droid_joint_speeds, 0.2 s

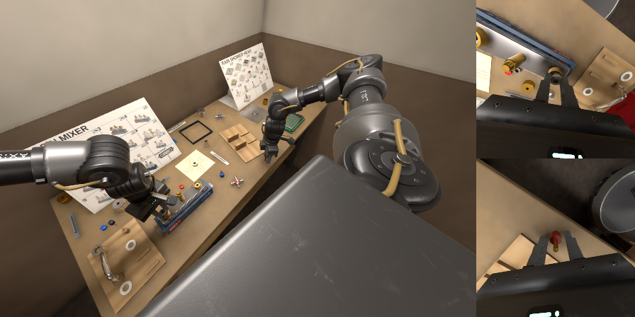R joints 90 69 -121 111 -61 -11 75, 384 -472 21, 0 0 -100, -81 59 0, 35. L joints 102 0 -117 110 -61 3 -138, 419 27 108, 0 1 -100, -40 91 1, 20. Torso joints 755. Base. Camera 108 -49 643, 47 -40 -79, -65 -76 0

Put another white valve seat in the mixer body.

[-0.01, 0.00, 0.00, -0.02, 0.01, 0.01, -0.02, 0.68, -0.03, -0.01, -0.02, -0.03, 0.01, -0.02, -0.01, 0.91, 0.000, 0.000, 0.000, 0.00]
